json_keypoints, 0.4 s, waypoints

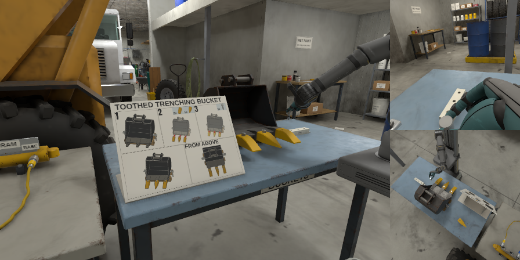R 459 142 168, 79 2 -62, 3 -100 0, 6, tips 14 25 104, 15 50 105, 6 38 53. Base. Camera -302 1037 378, 86 -43 -27, -45 -89 0
{"arm": {"points": [364.8, 139.3, 242.3, 458.9, 154.7, 168.2, 459.5, 128.5, 168.3], "thumb": [13.5, 24.8, 104.2], "index": [15.3, 49.5, 105.4], "middle": [5.6, 37.7, 52.5]}, "base": [0.0, 0.0, 0.000]}

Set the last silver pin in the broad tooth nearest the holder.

{"arm": {"points": [344.9, 184.3, 220.7, 436.1, 210.3, 146.5, 439.4, 190.6, 146.4], "thumb": [16.3, 41.0, 99.1], "index": [16.3, 33.7, 99.1], "middle": [5.6, 37.7, 52.4]}, "base": [0.9, -0.9, 0.000]}
